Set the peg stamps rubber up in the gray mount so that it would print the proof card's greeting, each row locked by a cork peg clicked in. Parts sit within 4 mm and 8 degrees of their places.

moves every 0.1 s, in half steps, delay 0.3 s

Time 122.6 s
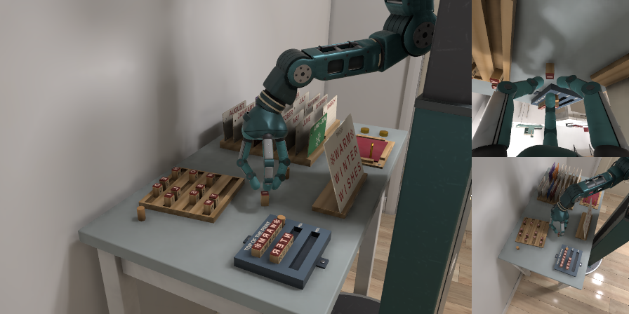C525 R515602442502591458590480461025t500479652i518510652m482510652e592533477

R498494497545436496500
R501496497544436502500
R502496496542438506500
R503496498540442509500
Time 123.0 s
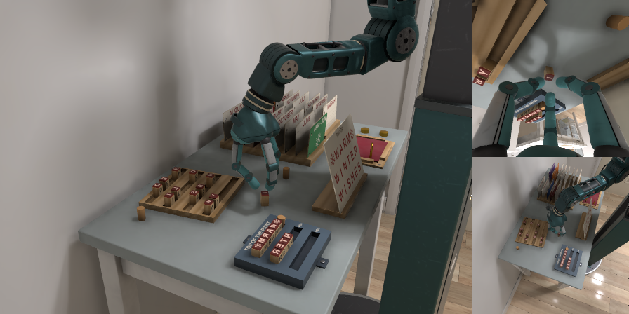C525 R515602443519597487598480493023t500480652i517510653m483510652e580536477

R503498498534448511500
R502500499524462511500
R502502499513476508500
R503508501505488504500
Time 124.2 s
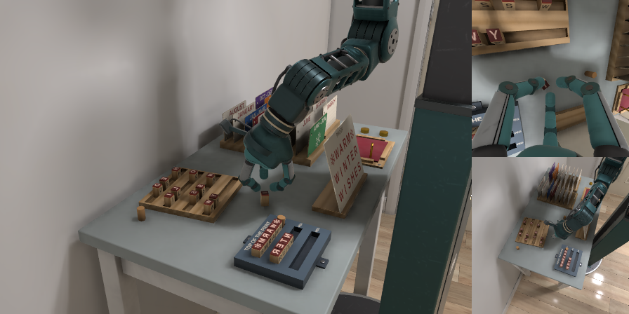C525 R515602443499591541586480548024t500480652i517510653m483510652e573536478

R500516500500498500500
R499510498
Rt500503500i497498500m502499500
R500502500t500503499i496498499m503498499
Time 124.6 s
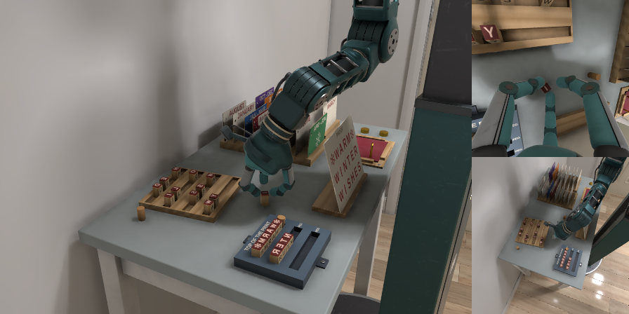C525 R515606444499591541585480548024t500480652i517510653m483510652e573536478

Rt500503499i495497498m505497498
Rt500501500i499499500m501499500
Rt500503499i497498499m503498499
hold
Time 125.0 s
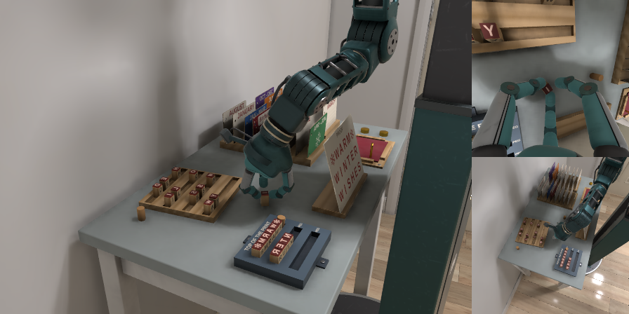C525 R515607444498591541585480549019t500482652i515509652m484509652e573536477

hold
Rt500503499i498499499
Rm503498498
hold
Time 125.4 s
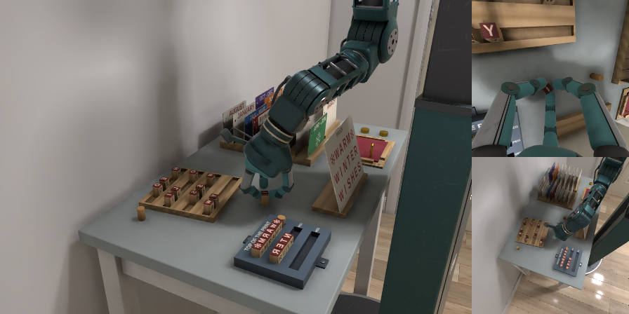C525 R515607444498591541585480549015t500483652i512507651m485509652e573536477

hold
R501488502
R501474502
R500458500
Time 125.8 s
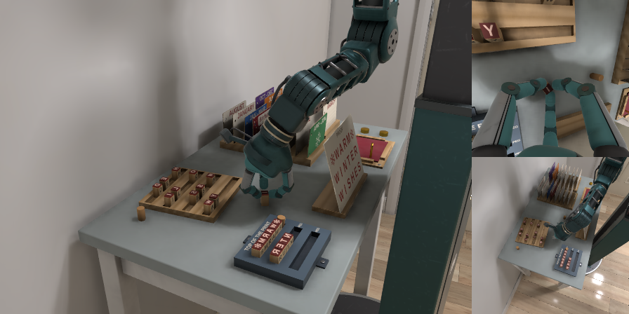C525 R515607444498591541585480549014t500483652i511506651m485509652e573536477

R499448496500502500500
R505458475502510499500
R512476449502520499500
R519488410502536499500
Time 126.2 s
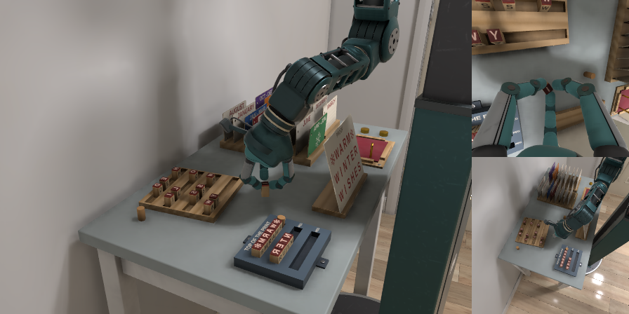C525 R515600444498591540585480549014t500483652i511506651m485509652e574536478

R527494381503550498500
R528500373504552499500
R526506387503548501500
R519508420500534500500
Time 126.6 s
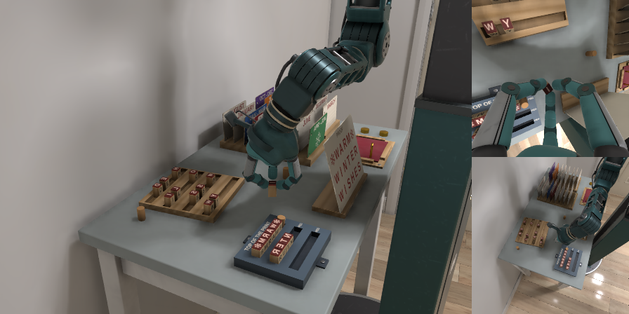C525 R518595429507591541593479530014t500483652i511506651m485509652e567537471

R512510453499522498500
R507506481
R501502494
hold
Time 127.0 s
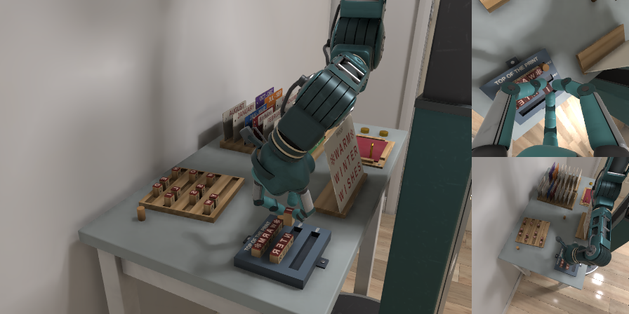C525 R524597408519590539598479500014t500483652i511506651m485509652e556533447

hold
R501512502
R502524503
R502524503
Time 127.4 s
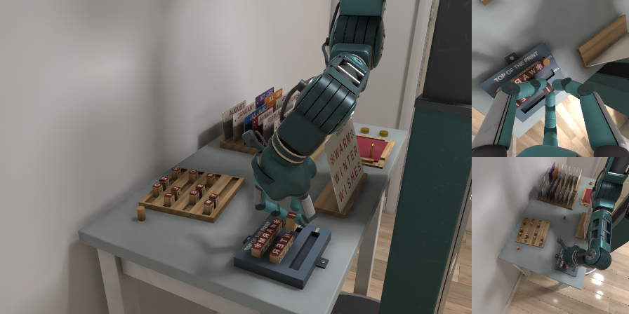C525 R524597406521590538598479498014t500483652i511506651m485509652e555532444

R500518500
R500514500
R499512498
R500512500
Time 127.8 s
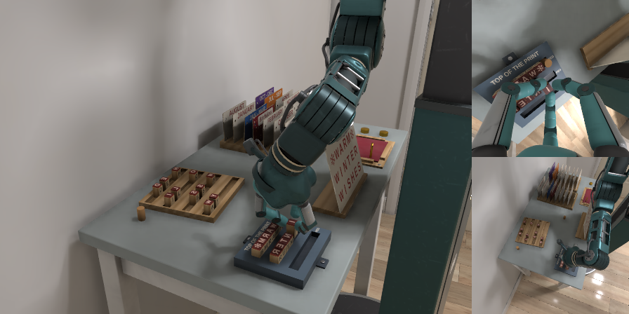C525 R524602407521590538598478498014t500483652i511506651m485509652e555532444

R499512498
R499510498
R498504497
hold
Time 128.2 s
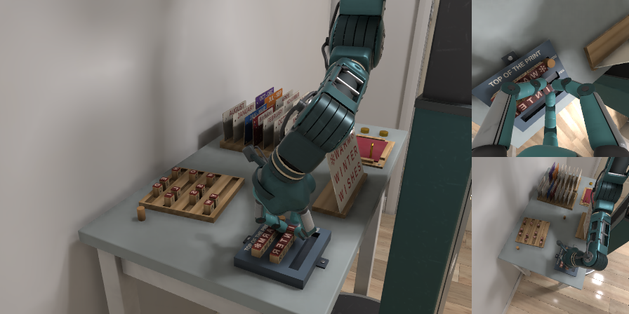C525 R524605407521590538598478498014t500483652i511506651m485509652e555532443

R499500498
hold
hold
Rt500502499m502499500
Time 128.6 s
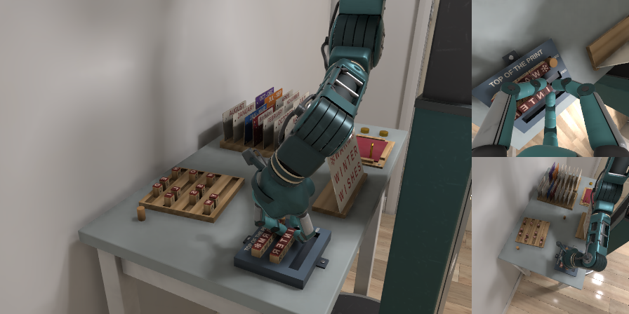C525 R524605406521590538598478498014t500483652i511506651m485509652e554532442

Rt500501500m501500500
Rt500499500i501500500m499500500
Rt500498500i501501500
Rt500498500i502501500m498501500
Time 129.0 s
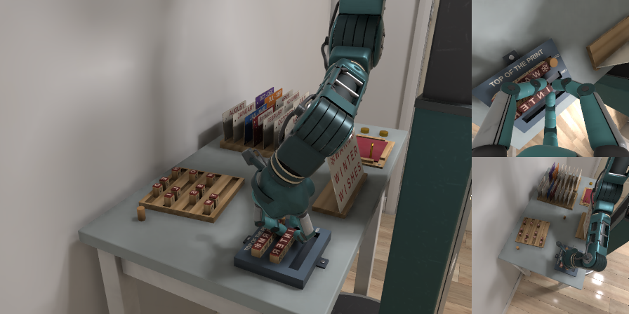C525 R524605406521590538598479498014t500483652i511506651m485509652e554532442

Rt500498500i502501500
Rt500498500m499501500
Rt500498500
Rt500496500i502501500
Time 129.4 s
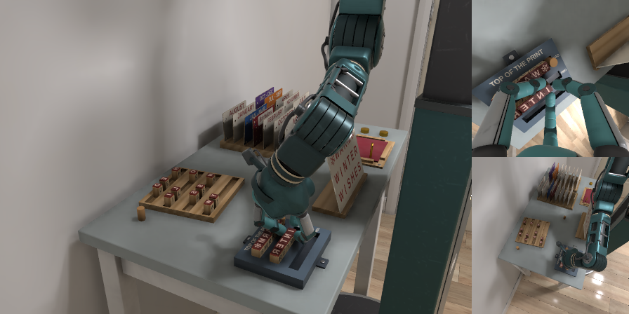C525 R524605406521590538598479498017t500482652i512507651m483510652e554532442

R500500500t500495501
R502498499
R502494499t500496501
R500488500t500497501
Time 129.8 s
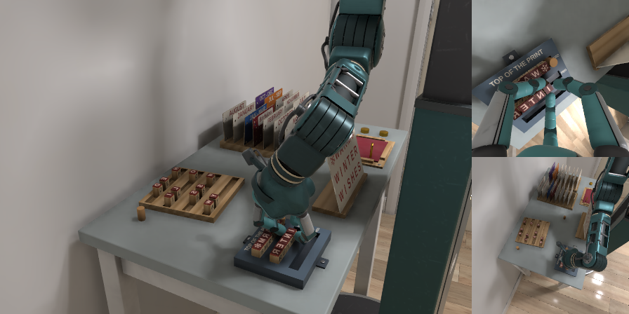C525 R524605406521590538598479498020t500481651i513508651m483510652e554532442

R501480502
R498474504t500501501i504502502
R489478519t500502499i500500501m502499499
R472486540502498499500t500503499i499499500m504498499
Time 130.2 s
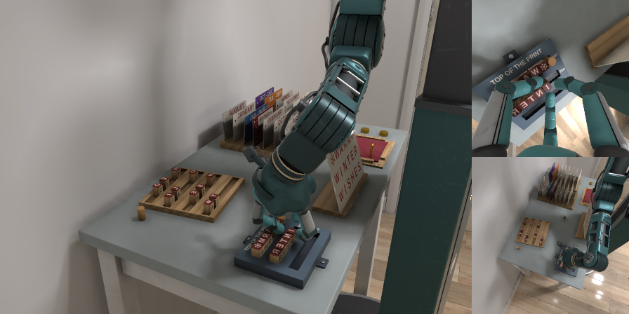C525 R524603406521590538598479498023t500477652i514508651m483510652e555532442

R448492573502496499500t500502500i502501501m499500501
R431492601502494499500
R422496614502492499500
R422498614503492501500
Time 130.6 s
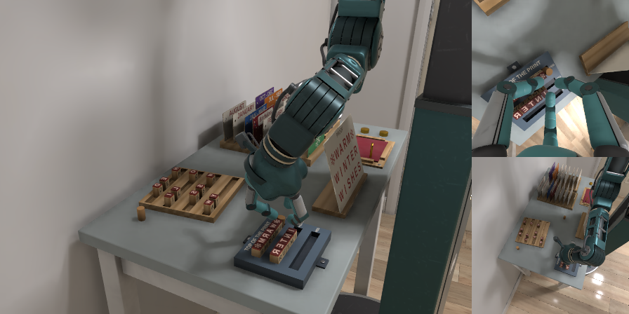C525 R520599412521590538598478499021t500479652i515509651m485509651e555533447

R422502614504492499500
R423504611504492499500
R426508605503492501500
R433510595503492501500
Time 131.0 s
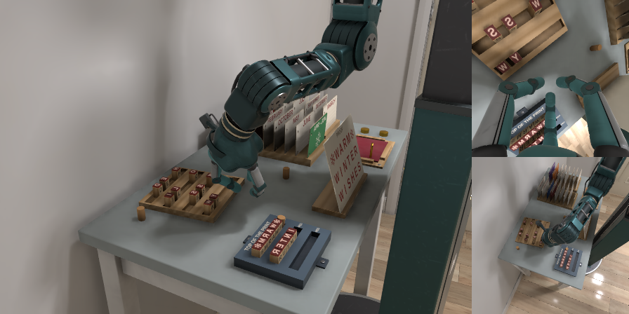C525 R503598437520589540597477504024t500480653i518510653m482510653e556536459

R453510570
R470510542
R485506517501498502500
hold
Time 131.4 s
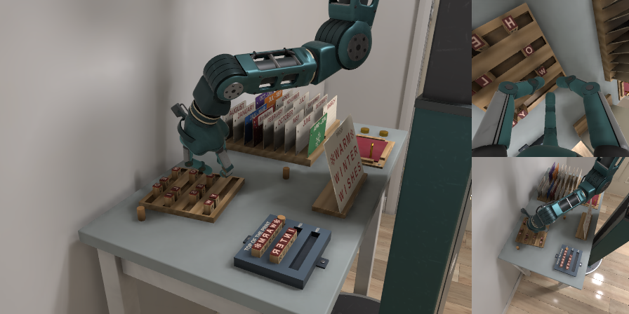C525 R489600457519589543597476508024t500480653i518510653m482510653e554536463

R500500500
hold
R500502500
R502510499
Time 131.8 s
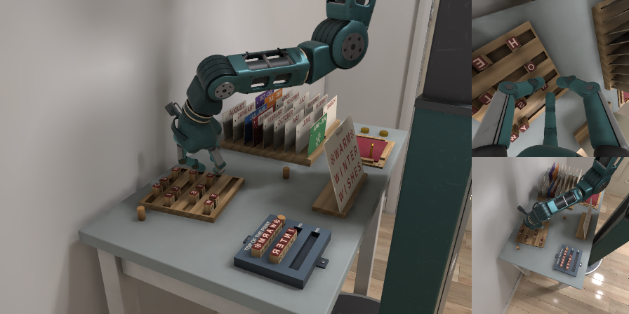C525 R485601462518588543597476509024t500480653i518510653m482510653e552536464

R502520499
R500520500
R500516500
R500510500
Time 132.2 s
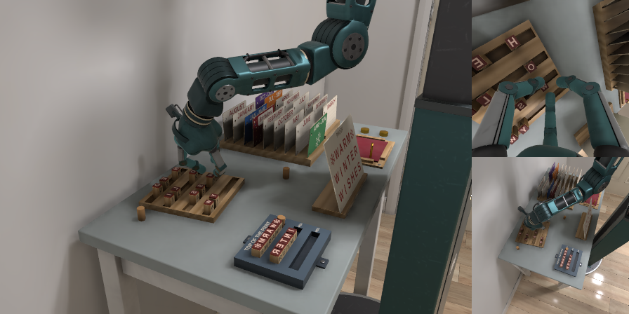C525 R486603462518588543597476509024t500480653i518510653m482510653e552536464

Rt500503500i497498500m503498500
R500502500t500503499i496498498m504498498
Rt500504499i495497498m505497498
Rt500501500i499499500m502499500
